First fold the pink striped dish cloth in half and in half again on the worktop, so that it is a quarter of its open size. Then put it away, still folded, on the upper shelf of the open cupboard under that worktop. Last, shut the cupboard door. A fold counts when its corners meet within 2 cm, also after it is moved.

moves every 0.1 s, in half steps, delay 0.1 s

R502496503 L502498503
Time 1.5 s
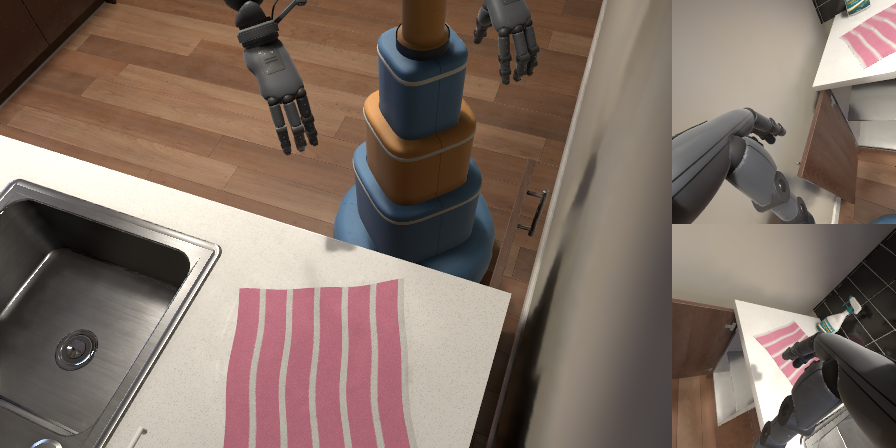C555 R468670422500600500538500407096t517487622i529606624m506607625r482607621e405570467 L559675459500600500462500593096t517513622i529394624m506393625r482393621e604643538

R502500493500502500500t500506502i499494501m500494500r501494500
R502502476500506500500t500511502i499489501m500488500r501488500
R500508450498514501500t500512501i499488501m500488500r501488500 L500498503
R501514424498520501500t500512500i499488500m500488500r501489500
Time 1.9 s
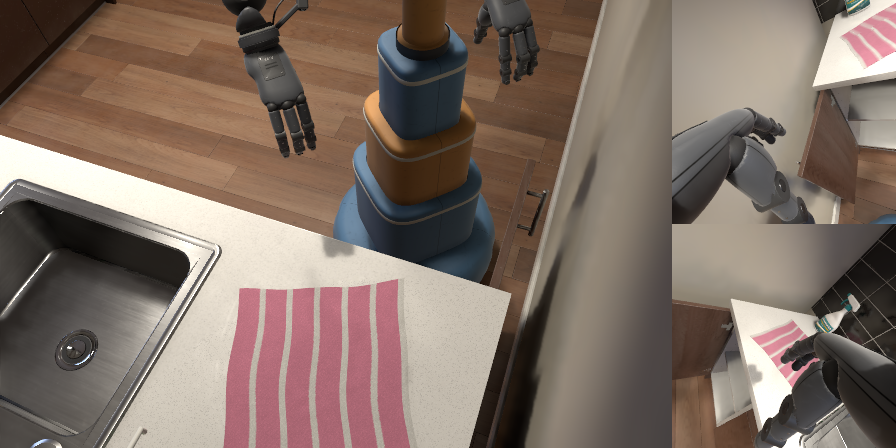C555 R468672416500600500533500406082t517497624i528595625m506596625r483596621e405577470 L559675459500600500462500593096t517513622i529394624m506393625r482393621e604643537

R502518406500526500500t500510500i499488500m500488500r501488500
R504520399500528500500t500501500i500501500m500499500r501494500
R505520396497528500500t500511500i500495500m500497500r500495500
R503520395497528500500t500503500i500497500m500497500
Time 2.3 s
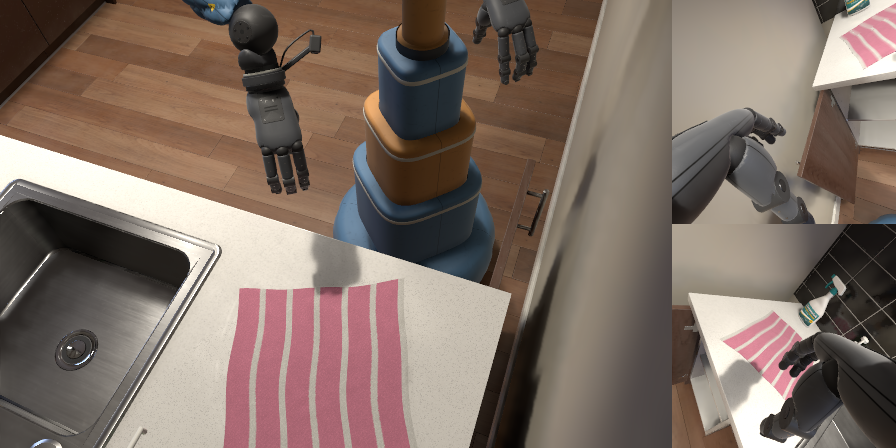C555 R468676397500600501516501401068t517504624i527588625m506589625r484586621e410594470 L559675459500600500462500593096t517513622i529394624m506393625r482393621e604643537

R503520395498528501500t500503500i500497500m500495500
R503520395498528501500t500505500i500497500m500498500r500499500
R501520394498528501500t501519498i499490499m500495499
R499518393498528501500t500503500i500498500m500498500
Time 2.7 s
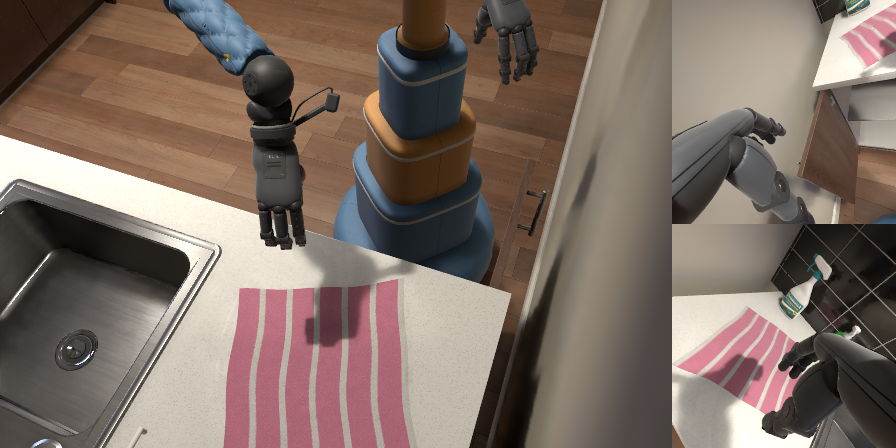C555 R469681373501600501495501400056t517512624i527583625m506585625r484584621e425611462 L559675459500600500462500593096t517513622i529394624m506393625r482393621e604643538

R500518400497528502500t500494500i500503500m500499500
R500516407497526502500m500501500
R500514423497522502500m500501500
R499508446497516502500
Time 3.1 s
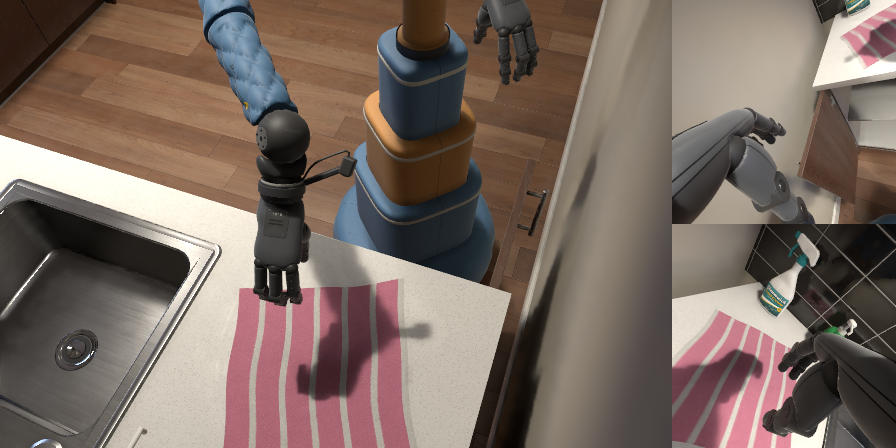C555 R470686351501600501476501403056t517511624i527583625m506583624r484584621e447616448 L559675459500600500462500593096t517513622i529394624m506393625r482393621e604643538

R497504470497510502500
R494500489
hold
hold
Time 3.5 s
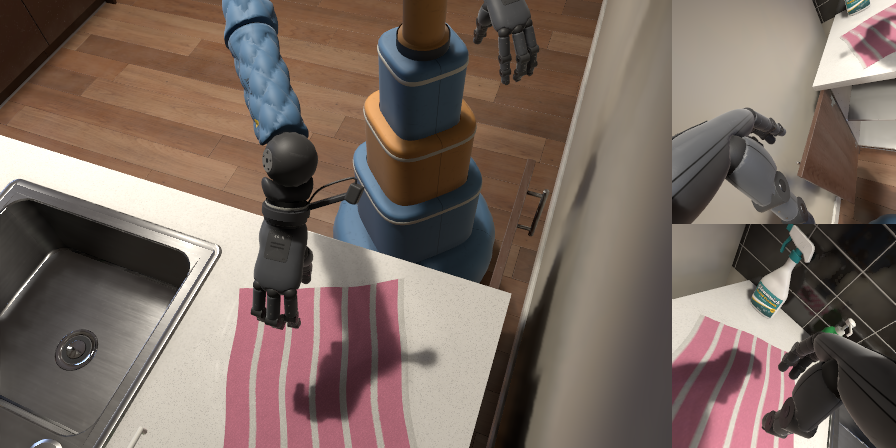C555 R469687345500600500470500405057t517510624i527584625m506583624r484584621e458614441 L559675459500600500462500593096t517513622i529394624m506393625r482393621e604643538

hold
hold
hold
R502494506
R500492507
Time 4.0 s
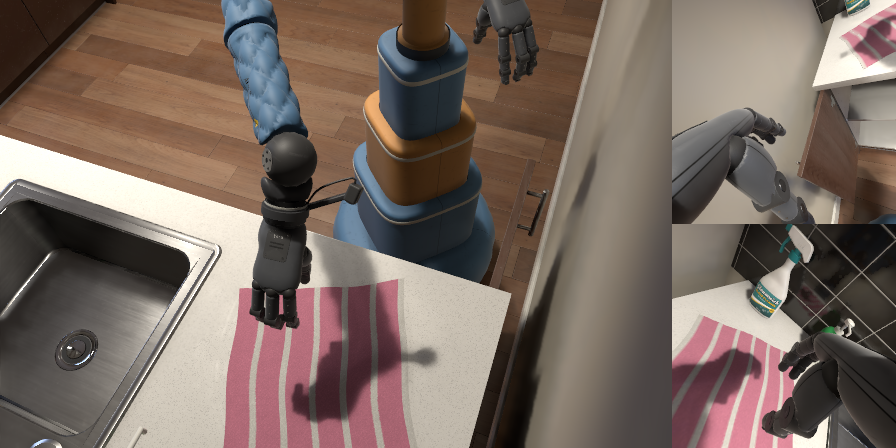C555 R469687345500600500470500405057t517510624i527584625m506583624r484584621e458614441 L559675459500600500462500593096t517513622i529394624m506393625r482393621e604643538

hold
hold
hold
hold
R502494503 L502500503
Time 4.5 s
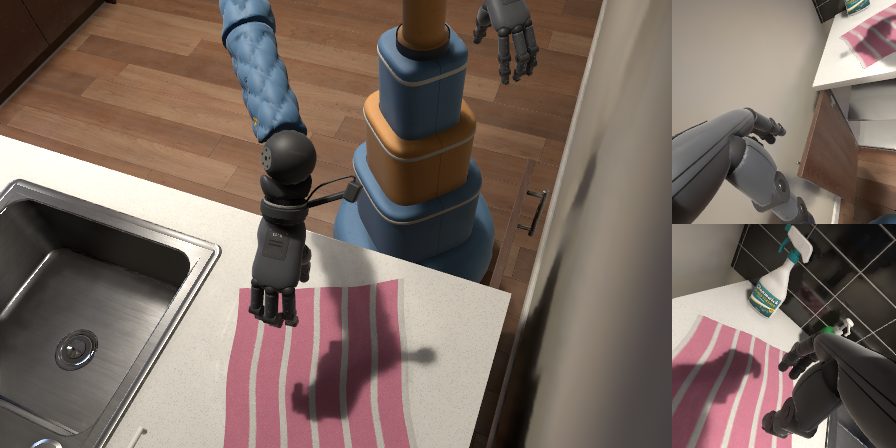C555 R469687345500600500470500405057t517510624i527584625m506583624r484584621e457614441 L559675459500600500462500593096t517513622i529394624m506393625r482393621e604643538

L502502503
Re495500496 L502504503e500508497
L500506503e500512497
Re493510498 L500508503e500514497
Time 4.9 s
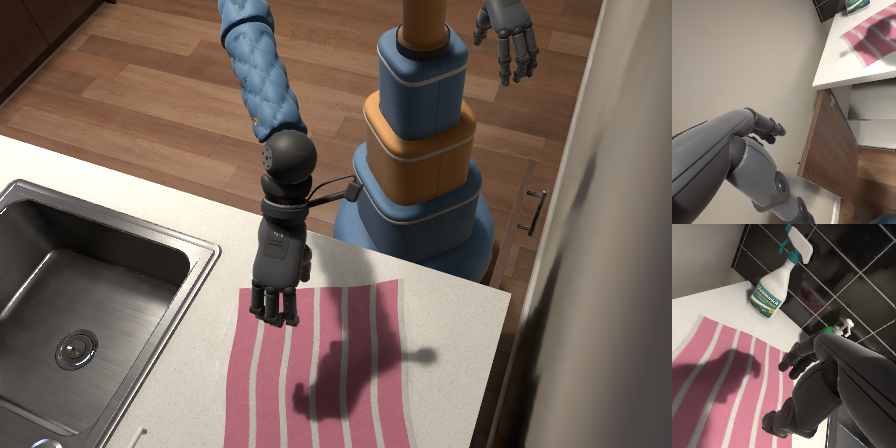C555 R469687345500600500470500405057t517510624i527584625m506583624r484584621e456614441 L559677459500600500462500593096t517513622i529394624m506393625r482393621e604644538

Re494510499 L501510502e499514498
Re493514500 L502514503e500516500
Re492516499 L501518504e500520500
Re492518499 L501520504e500522497
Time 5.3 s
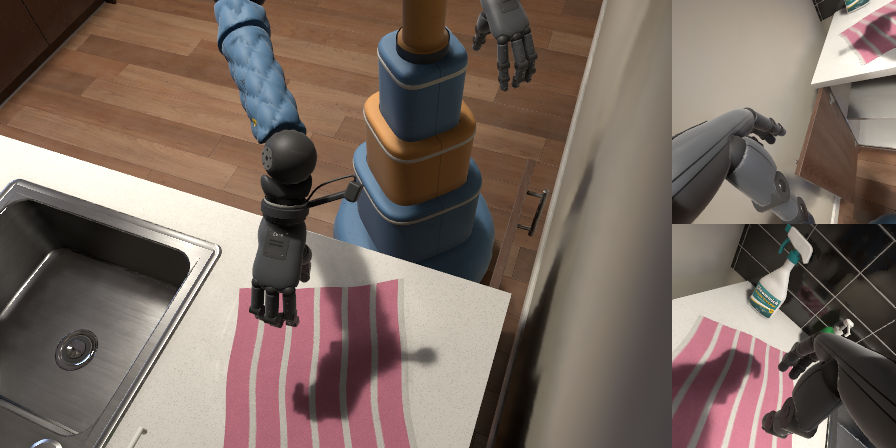C555 R469687345500600500470499405057t517510624i527584625m506583624r484584621e454617442 L559680459500600500462500593096t517513622i529394624m506393625r482393621e604647538

Re490518500 L502522503e500524497
Re489520498 L501524502e500526497
Re489522498 L501526502e499528498
Re489522498 L500526503e499530498
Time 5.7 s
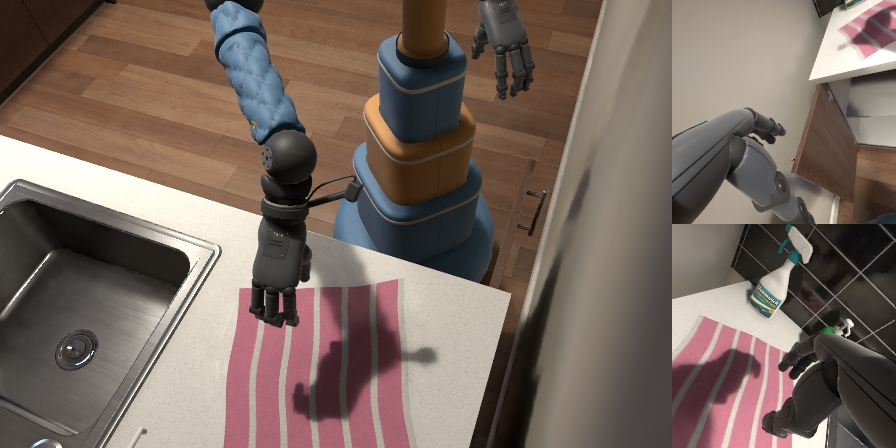C555 R469687345500600500470500405057t517510624i527584625m506583624r484584621e450622442 L559686459500600500462500593096t517513622i529394624m506393625r482393621e604654538

Re489524498 L501528504e499532498
R502494503e489526498 L502532503e500536497
Re488526497 L502534503e500538497
Re489526496 L501536502e500538497
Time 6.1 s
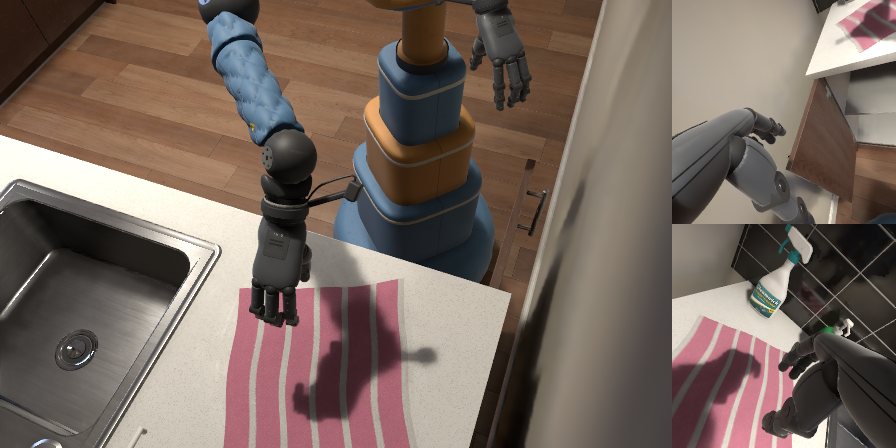C555 R469686345500600500470499405057t517510624i527584625m506583624r484584621e448626442 L559693459500600500462500593096t517513622i529394624m506393625r482393621e604659538

Re492528496 L500536503e499538498
Re492528496 L500538503e499540498
Re491528494 L501540504e500540500
Re491528494 L502540503e500540500
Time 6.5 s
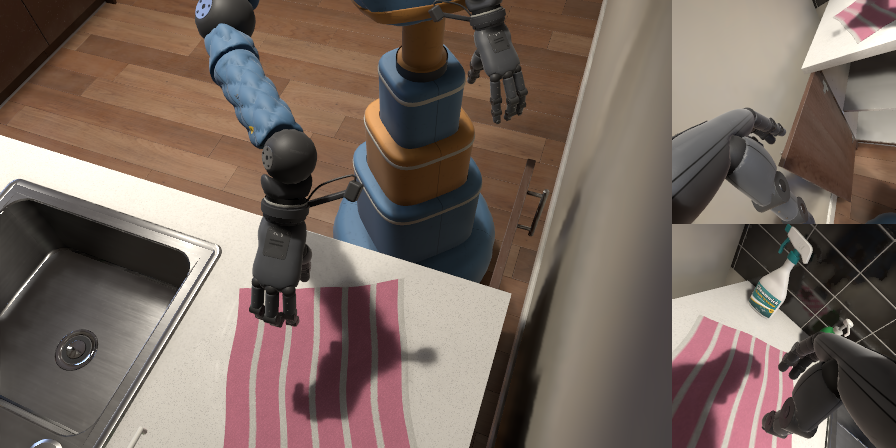C555 R469686345500600500470499405057t517510624i527584625m506583624r484584621e445633442 L559701459500600500462500593096t517513622i529394624m506393625r482393621e604668538

Re492528493 L502542503e502540499
Re492528493 L501542502e504540495
Re494528492 L501544502e507540492
Re494528492 L501544502e508540491
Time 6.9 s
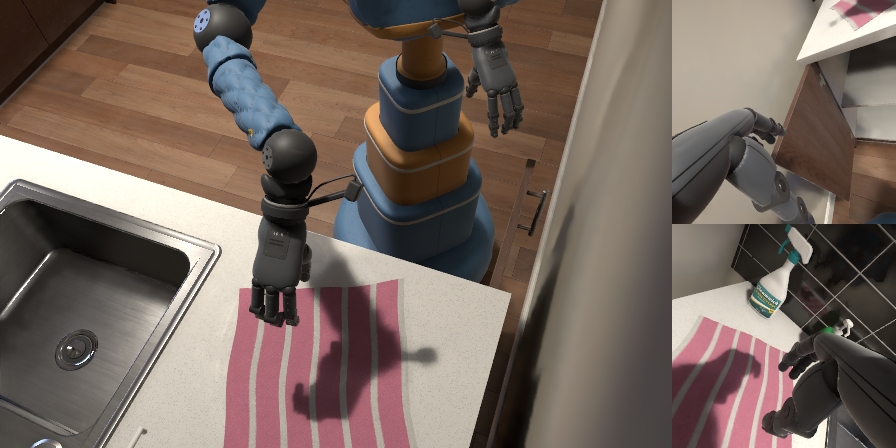C555 R469686345500600500470499405057t517510624i527584625m506583624r484584621e443639441 L559711459500600500462500593096t517513622i529394624m506393625r482393621e604677537

Re495528494 L500542503e510540490
Re497528492 L500538503e509538488
Re497528492 L502534503e508538491
Re497528492 L502538503e505540494
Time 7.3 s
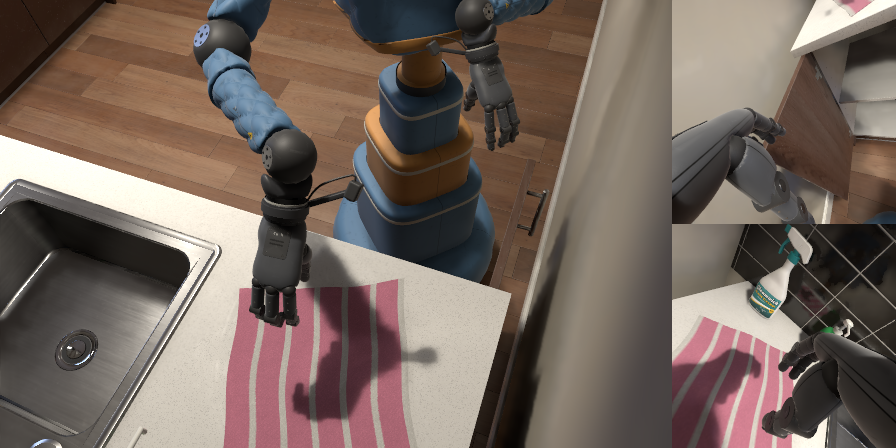C555 R469686345500600500470500405057t517510624i527584625m506583624r484584621e441645440 L559721459500600500462500593096t517513622i529394624m506393625r482393621e606685536

Re497528490 L501542502e502542496
Re497528490 L501544502501500502500e500542497
Re497528490 L500542503e500542497
Re499528488 L501542504e500542497
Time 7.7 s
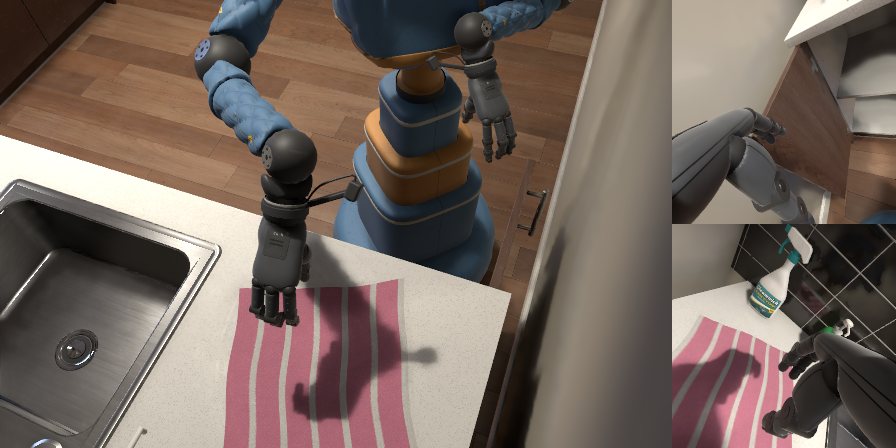C555 R469686345500600500470500405057t517510624i527584625m506583624r484584621e440653438 L559732459499600501462499593096t517513622i529394624m506393625r482393621e607697535

Re500528490 L501542504502500499500e500542497
Re500528490 L502542503503500500500e499542498
Re502526489 L501542502e499542498
Re502526489 L500542503501500502500e500542497
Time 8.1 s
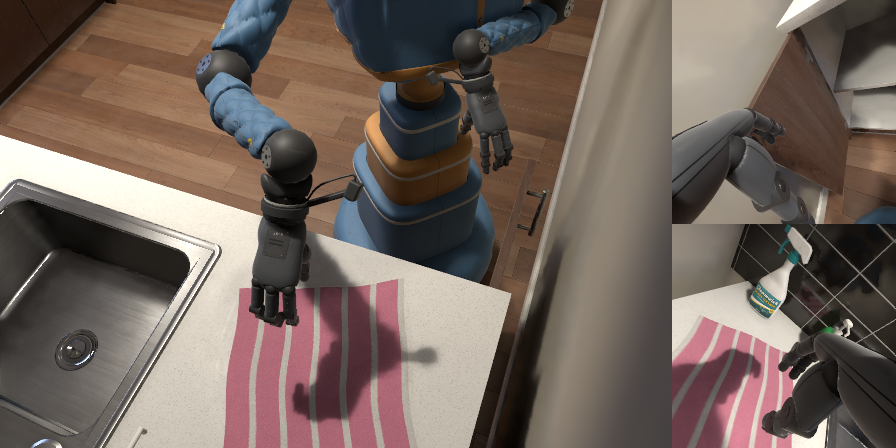C555 R469686345500600500470500405057t517510624i527584625m506583624r484584621e439659436 L559741459499600502462498593096t517513622i529394624m506393625r482393621e607706535

Re502526489 L501542504e500542497
Re503528488 L501542504501500502500e500542497
Re503528488 L501542504e500542497
Re502526486 L500542503503500500500e499542496
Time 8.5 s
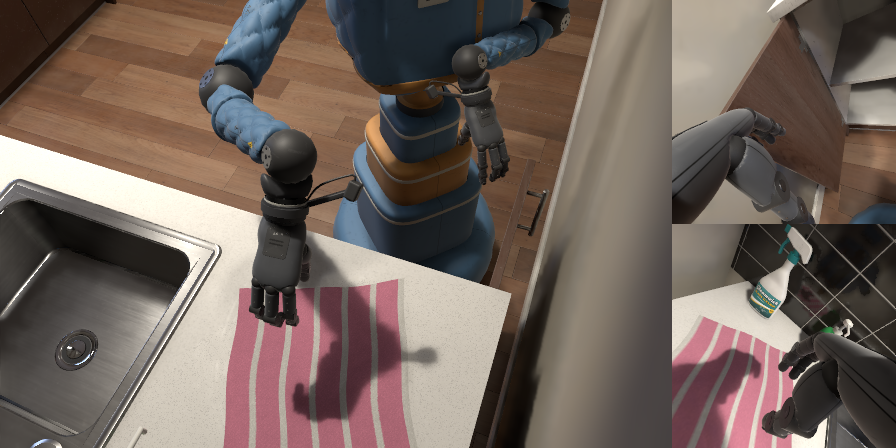C555 R469686345500600500470500405057t517510624i527584625m506583624r484584621e439665433 L559751460498600503462496593096t517513622i529394624m506393625r482393621e608715535

Re502526486 L500540503e498542494
Re505526486 L500538503e499542496
Re505526486 L501536504501500502500e502542496
Re505524486 L501532504e502538496
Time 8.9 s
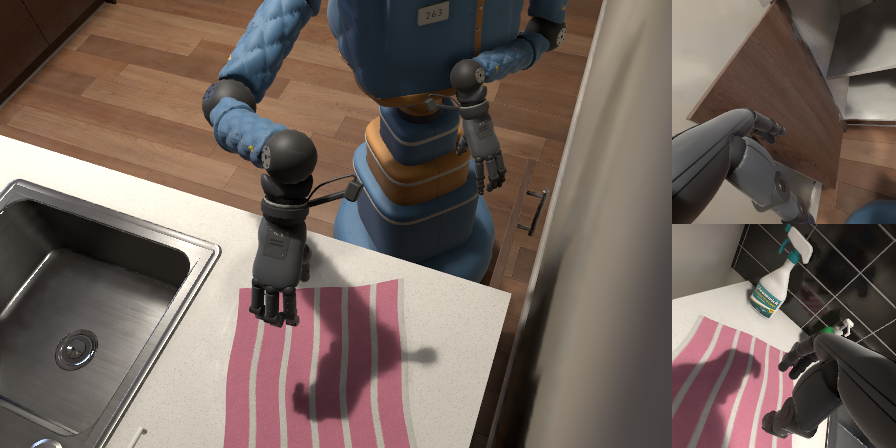C555 R469686345500600500470499405057t517510624i527584625m506583624r484584621e439670430 L558760460498600505462495592096t517513622i529394624m506393625r482393621e607724534

R501498504e504520489 L502530503503500500500e499532496
Re504516489 L500528503e498526497
Re504516489 L500528503501500502500e499524498
Re506514491 L500524503e500524497
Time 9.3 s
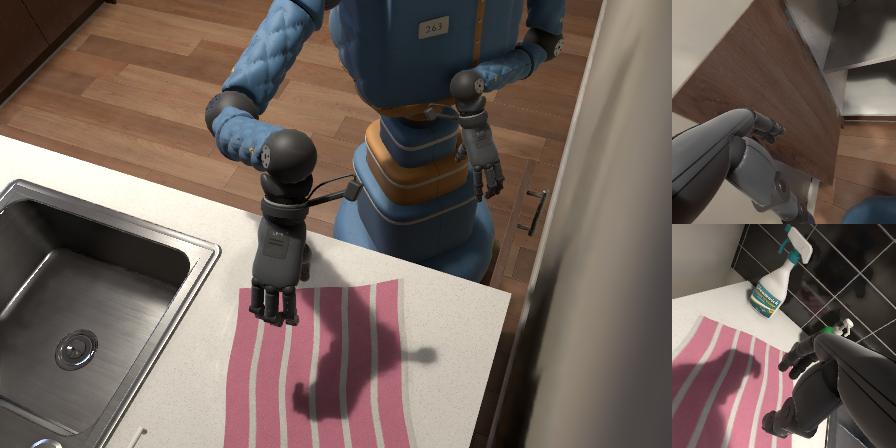C555 R469686345500600500470499405057t517510624i527584625m506583624r484584621e439673429 L558766460498600506462493592096t517513622i529394624m506393625r482393621e607729534

Re506512491 L501522504e500520497
Re504510492 L500518503501500502500e500518497
L500516503e499516498
L501512502e499512498
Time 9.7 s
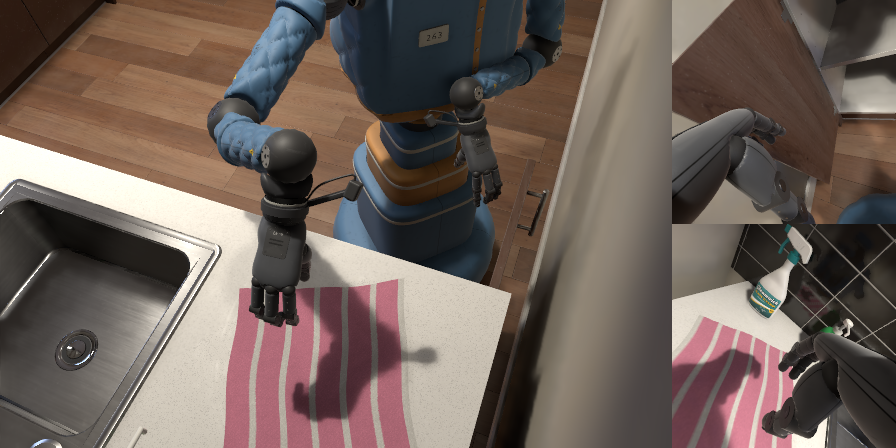C555 R469686345500600500470500405057t517510624i527584625m506583624r484584621e440676427 L558771461497600507462492592096t517513622i529394624m506393625r482393621e608734534

L501510502e499510498
R501498502 L502508503e500506497
L501504504e500504497
L500500503500500500500
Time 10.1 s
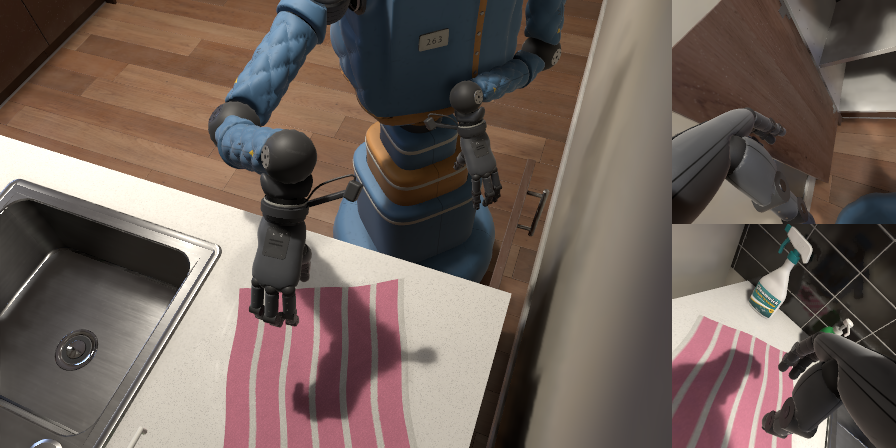C555 R469686345500600500470500405057t517510624i527584625m506583624r484584621e440678426 L558773461497600507462492592096t517513622i529394624m506393625r482393621e608736534

R501498504
hold
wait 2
L500494497497500502500t500495501i499505501m500506500r501506500
R501500502 L501490494491502504500t500489502i499511501m500511500r501511500e518496491
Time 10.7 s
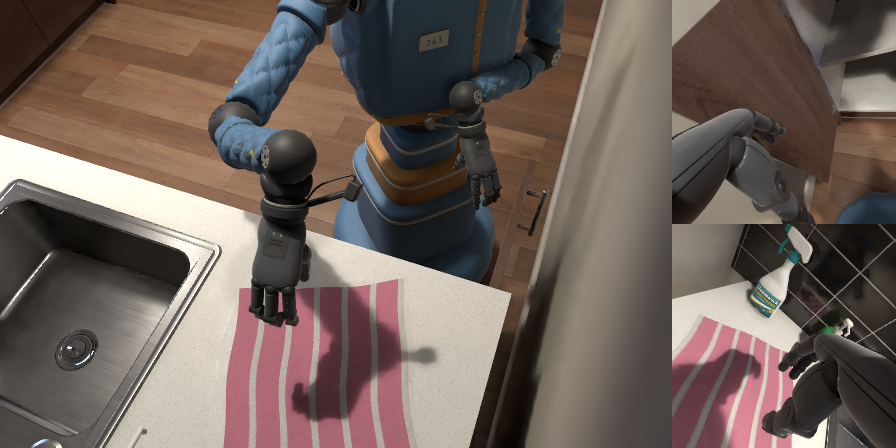C555 R469687345500600500470500405057t517510624i527584625m506583624r484584621e440678426 L558773461497600507462492592096t517512622i529394624m506393625r482393621e608737534

R501502502 L501490494i499511501m500512500r501512500
R501502502 L502496499497500502500t500488500i499512500m500512500r501512500
R498500501 Lt500489500i499512500m500512500r501512500
Lt500490500m500506500r500505500
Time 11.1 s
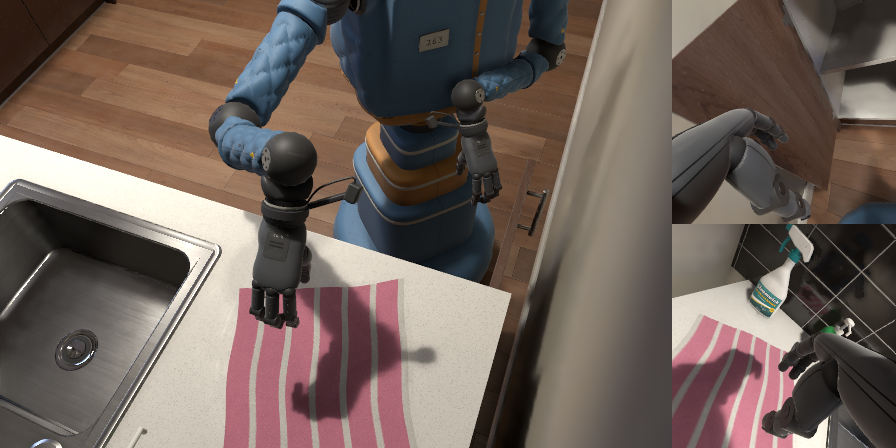C555 R469687345500600500470500405057t517510624i527584625m506583624r484584621e440678427 L558772459494600503463495593068t517496624i527412625m506411625r484411621e610736533

Lt500495500m500505500r500505500
Lt500497500i500501500m500501500r500503500
Lt500487499i500507499m500505499
Lt500499500i500501500m500501500
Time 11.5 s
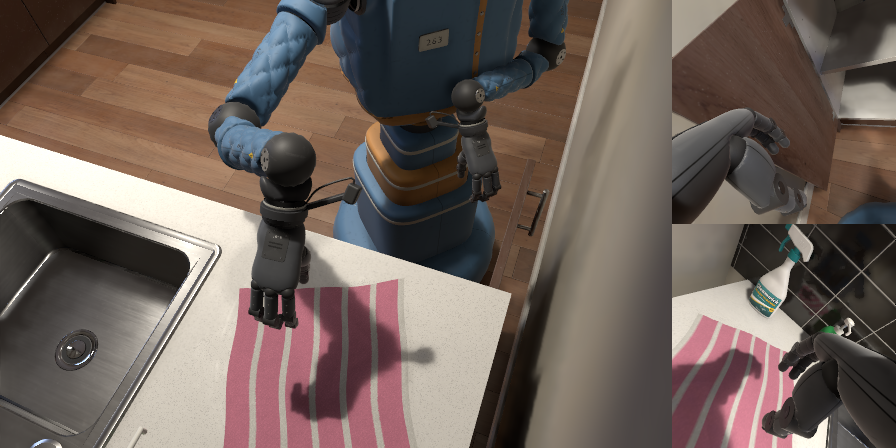C555 R469687345500600500470500405057t517510624i527584625m506583624r484584621e440678427 L558772459494600503463495593058t517491624i527416625m506414625r484415621e610736533

Lt500489499i500506500m500505500
L501496504t500505500i500497500m500500501
hold
Lm500498500
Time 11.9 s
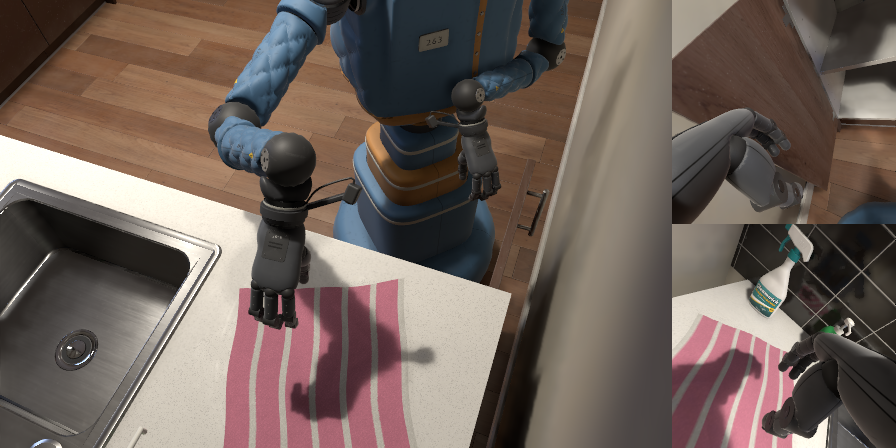C555 R469687345500600500470500405057t517510624i527584625m506583624r484584621e440678427 L558772460494600503463495593052t517487624i527418625m506417625r484416621e610736533

L501498502i500498500
hold
R502498503 L502492496498502501500
L504482485496504505500
R500500503 L503468468496508511500
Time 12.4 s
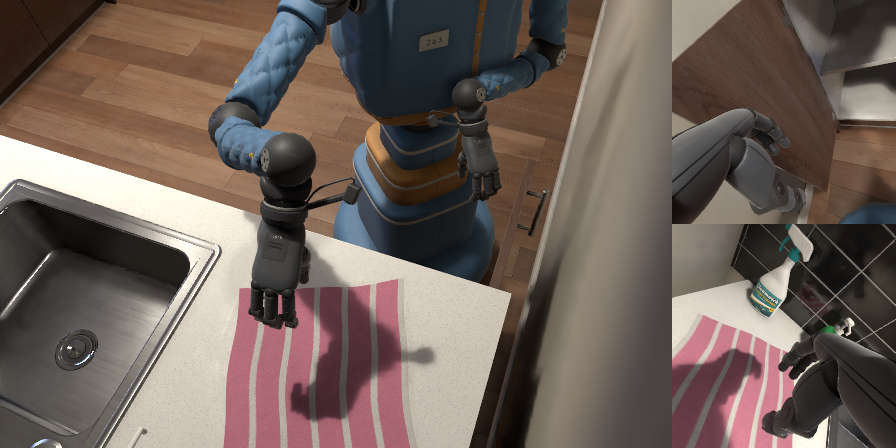C555 R469688345500600500470500405057t517510624i527584625m506583624r484584621e440678427 L558771459494600503464495593056t517490624i527417625m506416625r484416621e611736533

R498502501 L503454450491512514500
R497506500 L497448440483512518500
R497506500 L492452439476508518500
R497508500 L486462441471506514500e510494480
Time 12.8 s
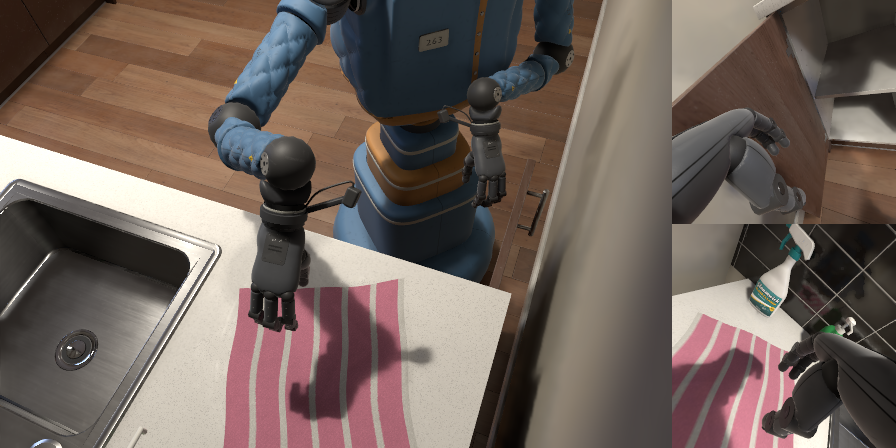C555 R468689345500600500470500405057t517510624i527584625m506583624r484584621e440678427 L558762447482598494472500596056t517490624i527417624m506416625r484416621e614735528

R496510501 L481470444467504512500e506496485
R494512499 L478472444464502512500e500498490
R495514496 L476474445464502512500
R495514496 L478474447464502512500
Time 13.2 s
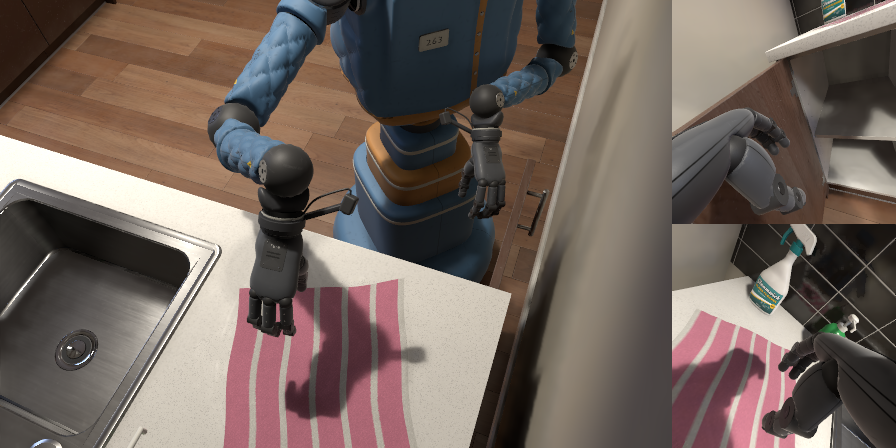C555 R467693343500600500470500405057t517510624i527584625m506583624r484584621e439680428 L552754431472591469474524593056t517490624i527417624m506416625r484416621e614734524

R496516498 L479474446464502512500
R493516498500502500500 L478474444464502512500
R492516496 L478476444462502513500
R495516496 L478476444462502513500
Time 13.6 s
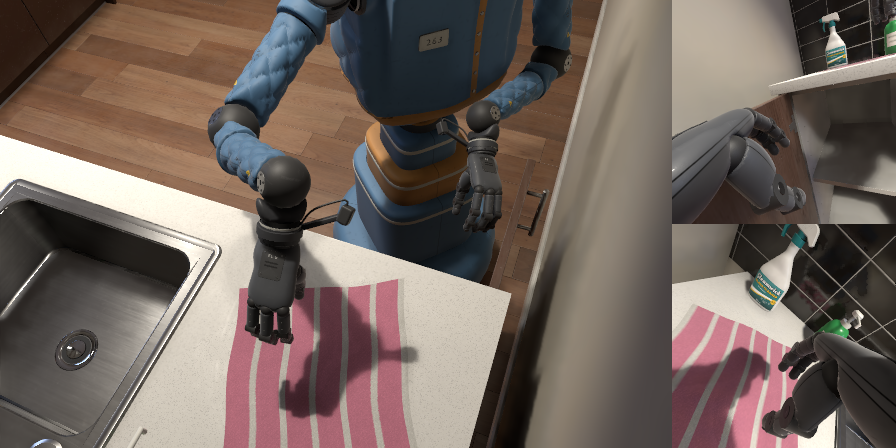C555 R465697342500600500469500405057t517510624i527584625m506583624r484584621e438681429 L547749418464576446472546584057t517490624i527417624m506416625r484416621e609735523

R496518498 L479476446464502512500
R495516496 L479476448466502511500e452502486
R495514496 L481478454470502510500e446500488
R496512498 L483478458470502507500e450496483
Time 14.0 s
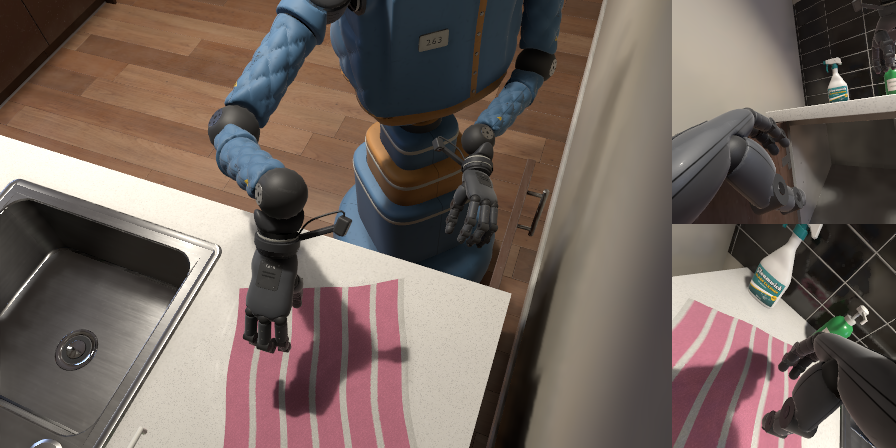C555 R464701341500600500469500405057t517510624i527584625m506583624r484584621e438683429 L542744405457557430469563571057t517490624i527417624m506416625r484416621e599735521

R496514498 L482480463472504499500e472492469
R494516499 L480476470471504492500e503486450
R495516496 L480472480471504484500e529478438
R495514496 L483470488470502480500e539474436
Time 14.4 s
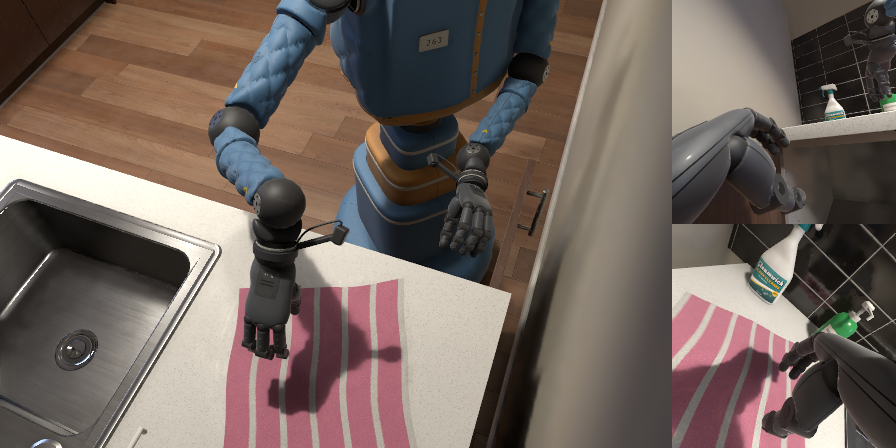C555 R463705339500600500469500405057t517510624i527584625m506583624r484584621e438684430 L537739398457544421475578557057t517490624i527417624m506416625r484416621e598732511

R496514498 L486472491470502477500e536470435
R496512498 L483474490472502476500e524470442
R496508498 L482474489474502475500e515468444
R496508501 L483474490474502475500e512464443
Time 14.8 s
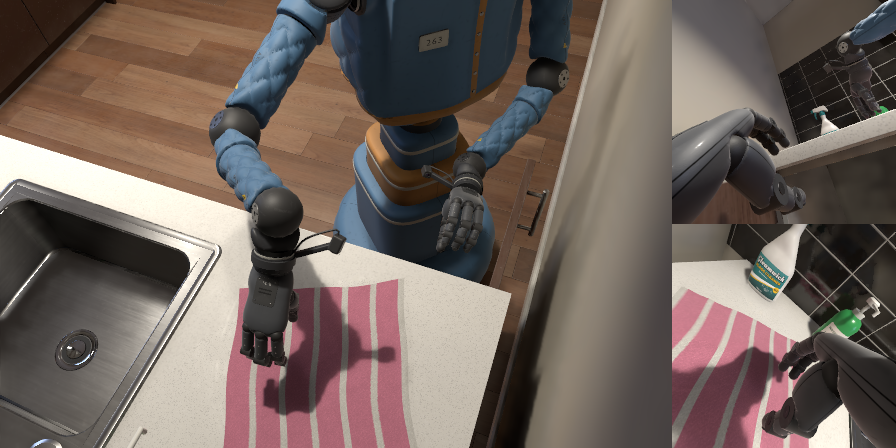C555 R462708338500600500469500405057t517510624i527584625m506583624r484584621e438684430 L534734395462534414488590541057t517490624i527417624m506416625r484416621e603728502

R498506501 L484474489474504475500e509462446
R498504501 L486476491476504478500e502466453
L489482496481502484500e498474464
R500500503 L493488498487500490500e498482477
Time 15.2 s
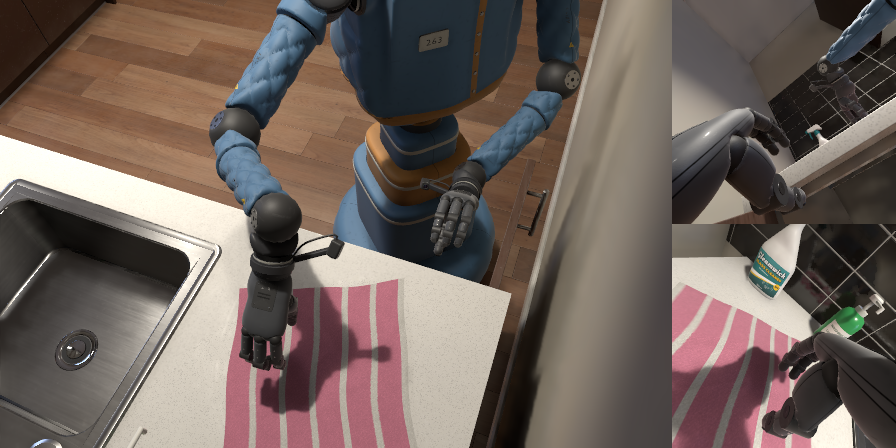C555 R461711338500600500469500405057t517510624i527584625m506583624r484584621e438685431 L530729393466524409506597523057t517490624i527417624m506416625r484416621e605720491

Le498490487
hold
hold
hold
R502502503
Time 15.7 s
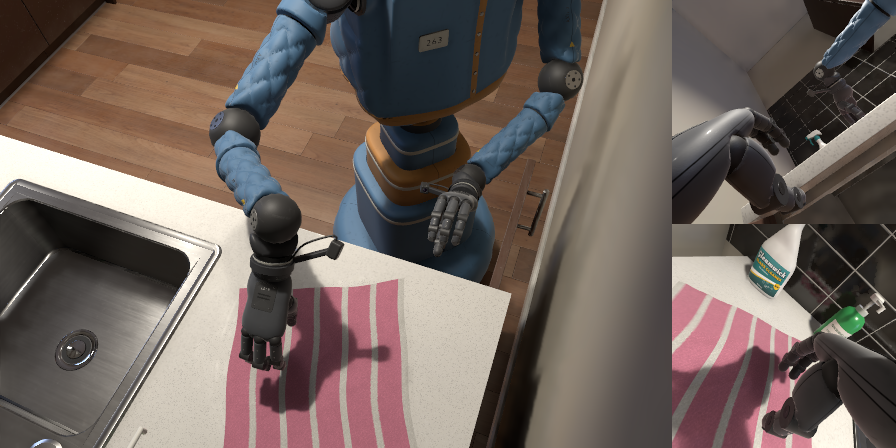C555 R461711338500600500469500405057t517510624i527584625m506583624r484584621e438685431 L530728392467521408509598520057t517490624i527417624m506416625r484416621e605718488

R502510503500502500500
R502522503
R501530502
R503532500
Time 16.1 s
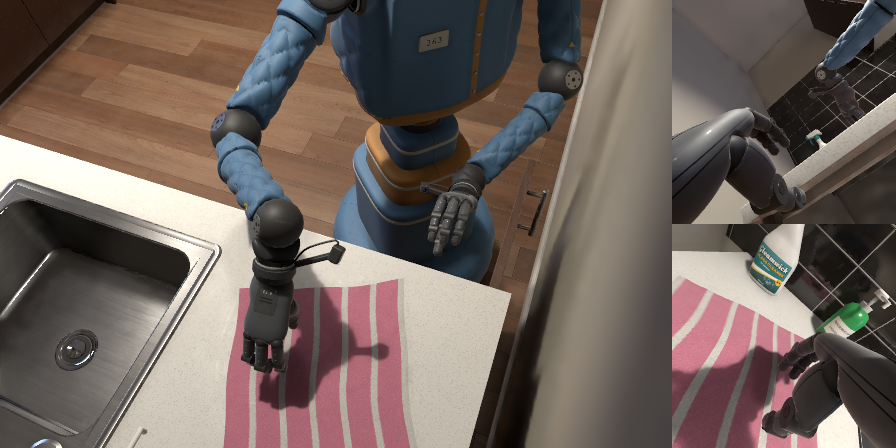C555 R461715338500600500469500405057t517510624i527584625m506583624r484584621e438686431 L530728392467521408509598520057t517490624i527417624m506416625r484416621e605718488

R502530503
R502524503
R501514504
R501508504
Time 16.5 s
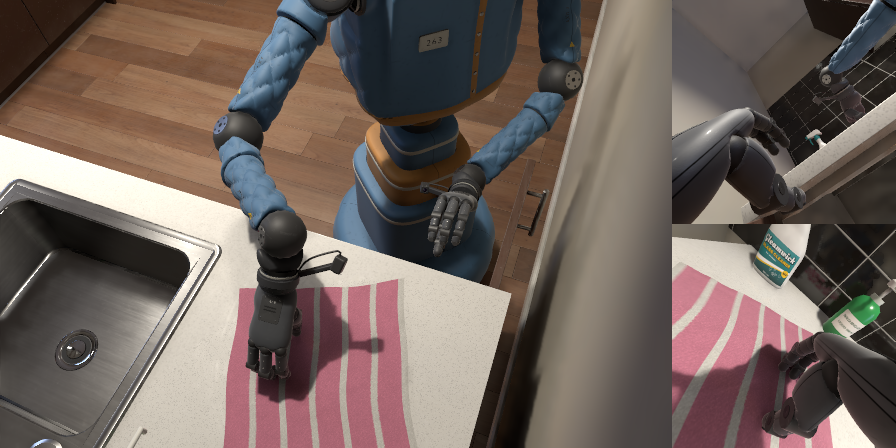C555 R461722338500600500469500405057t517510624i527584625m506583624r484584621e438689432 L530728392467522408509598520057t517490624i527417624m506416625r484416621e605718488

R501504504
hold
hold
R503504508500502500500
R505504516500506500500
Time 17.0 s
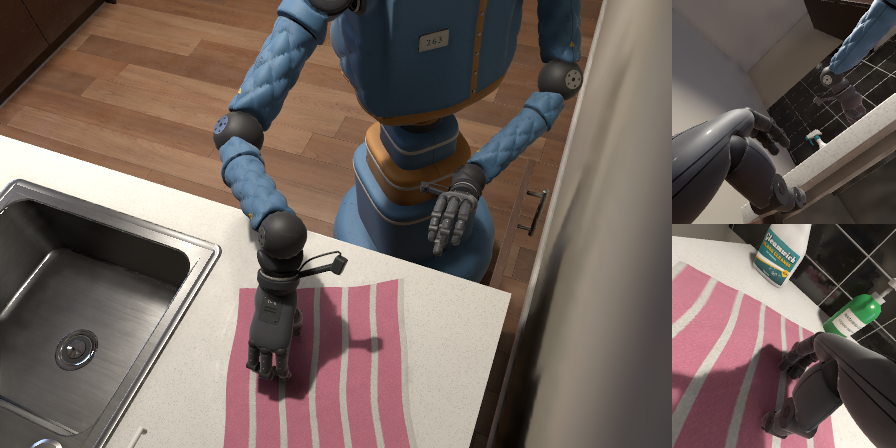C555 R461722338500600500469500405057t517510624i527584625m506583624r484584621e438689432 L530728392467521408509598520057t517490624i527417624m506416625r484416621e605718488

R509504528500508500500t500499500
R513504538501510502500
R516504545501514502500
R517504550500514500500
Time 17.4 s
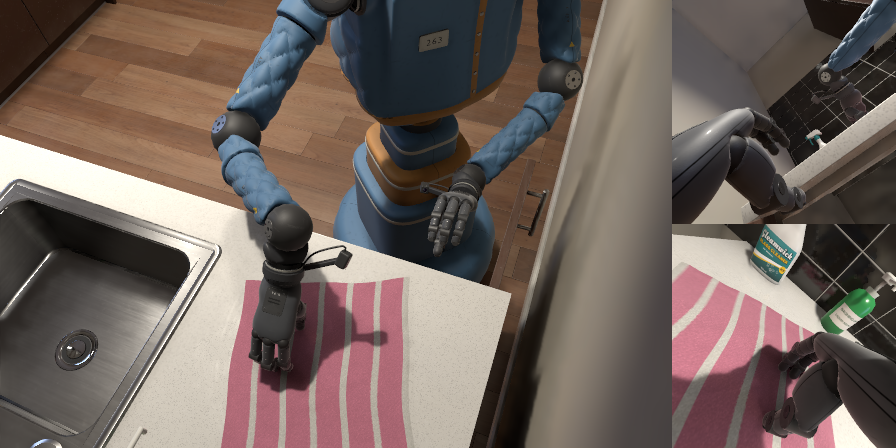C555 R463722342500600500463500407056t517511624i527584625m506584624r484584621e437690434 L530728392467521408509598520057t517490624i527417624m506416625r484416621e605718488

R517504550500514500500t500498500
R516504548501514502500t500497500m500500501
R516504548501514502500
R516504548502516499500
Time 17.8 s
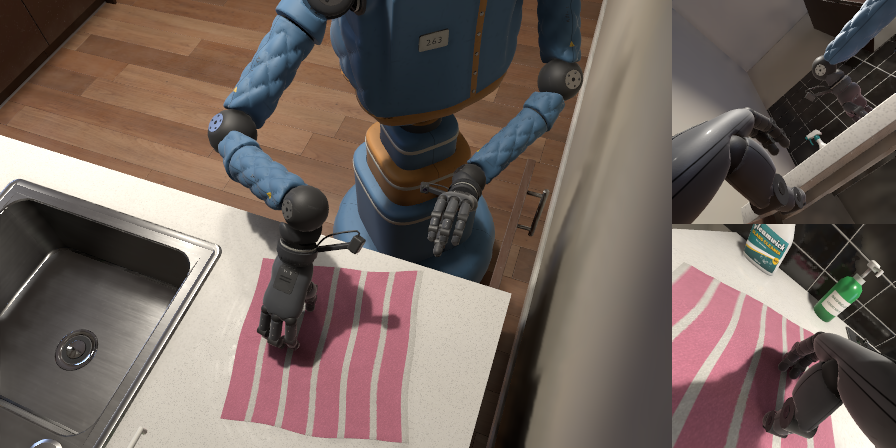C555 R466722352500600499454499411057t517511624i527584625m506584625r484584621e434692437 L530728392467521408509598520057t517490624i527417624m506416625r484416621e605718488

R517506550502516499500
R517506550503514500500m500498500e496506508
R517504550503514500500t500499500
R517504550503514500500t499500500m500497500
